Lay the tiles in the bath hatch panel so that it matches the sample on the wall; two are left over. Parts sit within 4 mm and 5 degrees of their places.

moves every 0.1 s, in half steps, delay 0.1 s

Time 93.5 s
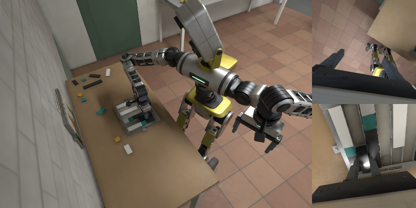C549 R467734432500600500454500589029e443677500 L572651335500600500428500570110e634629349

R497516499
R498508501
hold
R500500500
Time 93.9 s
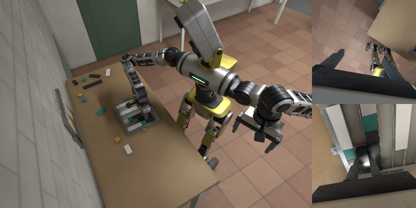C549 R466737432500600500453500588029e443678500 L572651335500600500428500570110e634629349

hold
hold
R500500500502500499510
R500500500502500499509
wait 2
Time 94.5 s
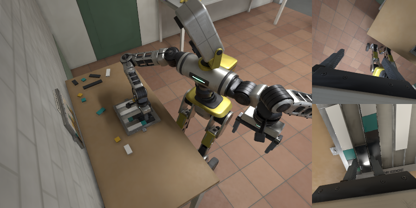C549 R466737432500600501453499588038e443678500 L572651335500600500428500570110e634629349

R500494500
R500482500
R495472494498498501508
R484468486498494501500
R467474470500488500500
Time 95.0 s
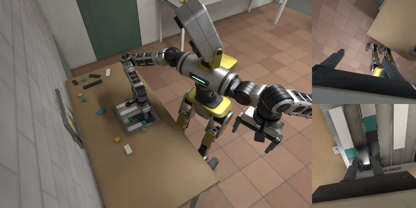C549 R466734431500600500452500588045e443677500 L572651336500600500428500570110e634629349

R444482447500480500500
R427490431500472500500
R418494423500468500500
R414500418500468500500
